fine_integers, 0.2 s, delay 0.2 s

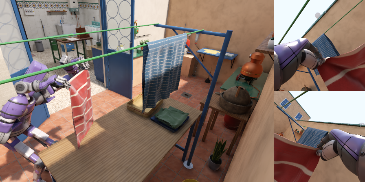R 605 -117 534, 74 37 -56, 50 26 83, 0, tips 17 49 121, 23 56 125, 4 53 124, -12 51 122. L 571 162 532, 81 -19 -56, -55 12 -83, 0, tips 18 -48 122, 22 -57 126, 5 -51 122, -13 -50 121. Base. Camera 1176 -836 995, -18 85 -50, 97 22 4
60480,-11675,53406,12565,20531,10906,0,1741,4897,12061,2291,5639,12522,437,5311,12383,-1217,5068,12164,57108,16210,53235,-14705,18416,-9832,0,1770,-4756,12151,2212,-5742,12555,500,-5061,12248,-1251,-5044,12146,0,0,0

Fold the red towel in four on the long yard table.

63518,-11437,50682,12607,20626,10784,0,2071,7669,10287,1902,3327,11403,482,4467,11900,-1218,5108,12165,60114,16820,50586,-14742,18493,-9708,1,2037,-7782,10238,1934,-3328,11388,494,-4508,11962,-1251,-5038,12147,23,6,-1
